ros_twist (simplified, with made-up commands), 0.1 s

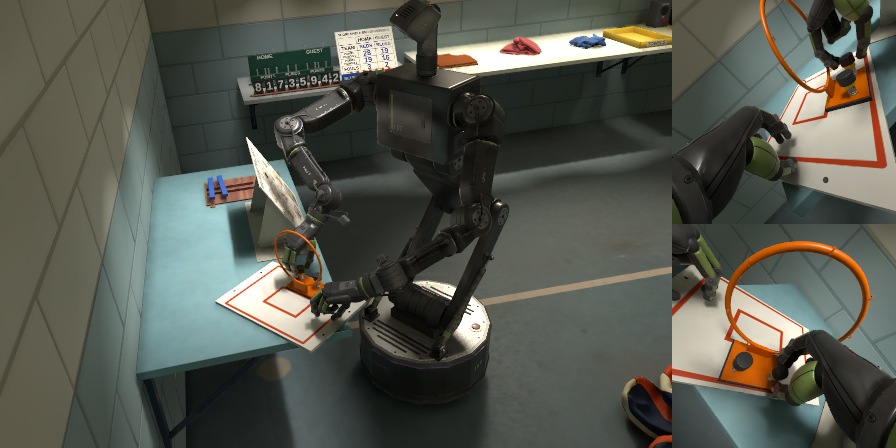R 553 -45 767, 9 -4 -99, 98 -15 10, 29, tips 14 25 124, 24 68 126, 6 69 125, -10 40 66, -22 39 60. L 631 138 739, 26 -32 -91, -57 71 -41, 30, tips 15 -25 125, 24 -69 125, 6 -70 125, -10 -40 66, -22 -39 59. Base. Camera 1428 1037 1724, -59 -62 -51, -70 71 -6

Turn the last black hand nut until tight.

right_twist: {linear: {x: 0.003, y: -0.002, z: -0.008}, angular: {x: -0.19, y: 0.10, z: 2.07}}
right_gripper: {position: 0.029}
right_thumb: {thumb_x: 0.000, thumb_y: 0.000, thumb_z: 0.000}
right_index: {index_x: 0.000, index_y: 0.000, index_z: 0.000}
right_middle: {middle_x: 0.000, middle_y: 0.000, middle_z: 0.000}
right_ring: {ring_x: 0.000, ring_y: 0.000, ring_z: 0.000}
right_little: {little_x: 0.000, little_y: 0.000, little_z: 0.000}
left_twist: {linear: {x: 0.000, y: 0.000, z: 0.000}, angular: {x: 0.00, y: 0.00, z: 0.00}}
left_gripper: {position: 0.043}
left_thumb: {thumb_x: 0.000, thumb_y: 0.000, thumb_z: 0.000}
left_index: {index_x: 0.000, index_y: 0.000, index_z: 0.000}
left_middle: {middle_x: 0.000, middle_y: 0.000, middle_z: 0.000}
left_ring: {ring_x: 0.000, ring_y: 0.000, ring_z: 0.000}
left_little: {little_x: 0.000, little_y: 0.000, little_z: 0.000}
cmd_vel: {linear: {x: 0.000, y: 0.000}, angular: {z: 0.00}}
